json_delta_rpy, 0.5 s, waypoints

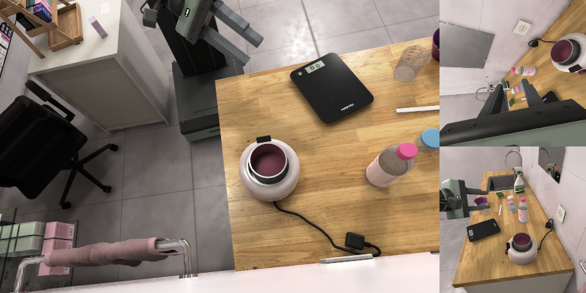R 749 200 1280, 64 63 -45, -5 -55 -83, 42. Camera 1125 156 1696, -42 -10 -90, 18 96 -19

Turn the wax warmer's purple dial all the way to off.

{"arm": {"position": {"x": 0.1, "y": -0.6, "z": -128.5}}}
